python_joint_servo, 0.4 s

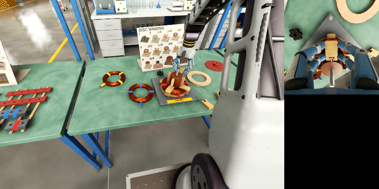R joints 16 33 95 0 52 119, 847 -163 967, 0 -1 -100, -71 -71 1, 26, tips 18 -21 146, 18 21 145, -18 21 146, -18 -21 146. Torso joints 402. Base. Camera 294 176 1374, 68 -12 -72, -17 -99 0
arm.servo_j([0.279, 0.571, 1.657, -0.008, 0.915, 2.082])
arm.gripper.move(0.026)
arm.move_thumb(0.018, -0.021, 0.146)
arm.move_index(0.018, 0.021, 0.145)
arm.move_middle(-0.018, 0.021, 0.146)
arm.move_ring(-0.018, -0.021, 0.146)
torso.move(0.402)
base.move(0.000, 0.000, 0.000)

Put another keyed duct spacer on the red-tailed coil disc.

arm.servo_j([0.279, 0.629, 1.688, -0.010, 0.825, 2.083])
arm.gripper.move(0.011)
arm.move_thumb(0.018, -0.005, 0.140)
arm.move_index(0.018, -0.002, 0.137)
arm.move_middle(-0.018, -0.003, 0.136)
arm.move_ring(-0.018, 0.003, 0.136)
